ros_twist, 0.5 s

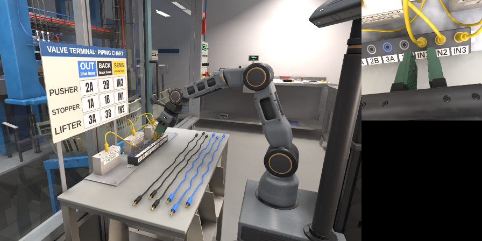R 585 -52 91, 50 2 -87, 5 -100 0, 19. Base. Camera 139 861 408, 34 -90 -26, -93 -36 1

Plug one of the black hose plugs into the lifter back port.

twist: {linear: {x: -0.083, y: -0.040, z: 0.163}, angular: {x: -0.09, y: 0.56, z: 0.45}}
gripper: {position: 0.019}
cmd_vel: {linear: {x: 0.000, y: 0.000}, angular: {z: 0.000}}
